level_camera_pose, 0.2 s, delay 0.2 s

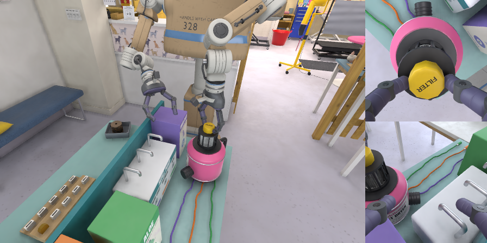R -61 392 569, 39 57 -72, -88 0 -48, 71, tips 0 -44 146, 0 43 147. L 106 413 532, 1 100 0, -56 0 83, 38, tips 0 28 145, 0 -26 146. Camera 657, 1 60 80, 100 -2 0
R485598392539557428412500452071t500500500i500500500 L527603383501600500444500583038t500500500i500500500

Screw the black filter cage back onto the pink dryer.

R485598392539557428412500452072i500501500 L526603383500600500418500558050t500505500i500493500
